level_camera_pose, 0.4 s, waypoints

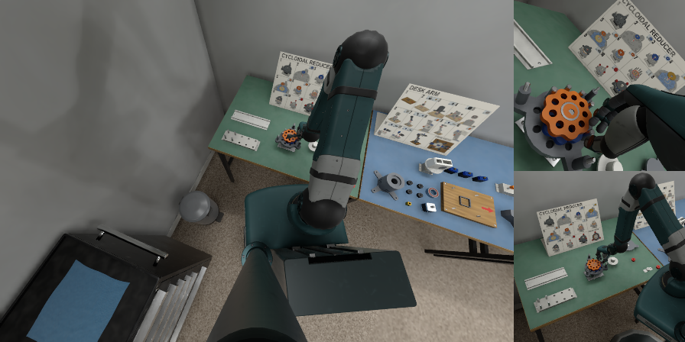R 234 814 519, 0 100 0, 19 0 98, 15, tips 15 32 125, 24 62 126, 7 62 125. Base. Camera 926, 0 93 36, 100 0 0
R558703380500600500519500598015t500500500i500500500m500500500 B500500500

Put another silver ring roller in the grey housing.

R557699380500600500518500598015t500499500 B499500500
